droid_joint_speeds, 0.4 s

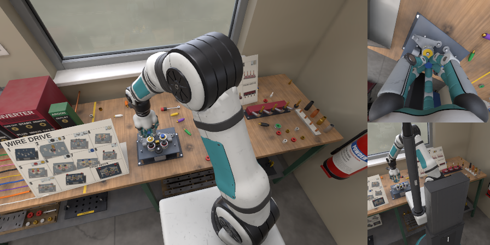R joints -27 26 110 0 43 139, 506 226 1011, 0 0 -100, -37 -93 0, 14, tips 0 -16 147, 15 -5 146, 9 12 147, -9 12 147, -15 -5 146. Torso joints 764. Base. Camera 14 172 1702, 59 -14 -80, -23 -97 0

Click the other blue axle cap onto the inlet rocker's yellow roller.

[-0.01, 0.02, 0.01, 0.00, -0.03, 0.01, 1.00, 0.000, 0.000, 0.000, 0.000, 0.000, 0.000, 0.000, 0.000, 0.000, 0.000, 0.000, 0.000, 0.000, 0.000, 0.000, 0.000, 0.000, 0.000, 0.000]
